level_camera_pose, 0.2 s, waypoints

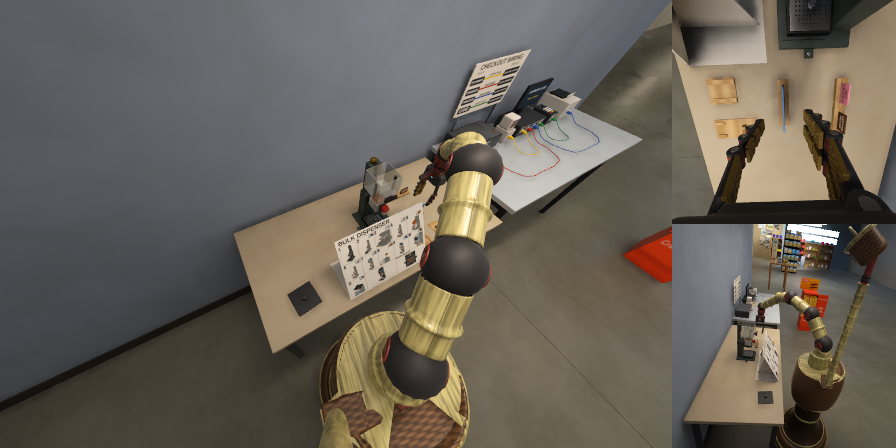R 423 813 736, -4 100 5, -48 -6 88, 62. Base. Camera 1722, 0 82 58, 100 0 0
R606703434496600505452494588062 B500500500

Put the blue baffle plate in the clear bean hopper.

R606706434497600505454494588026
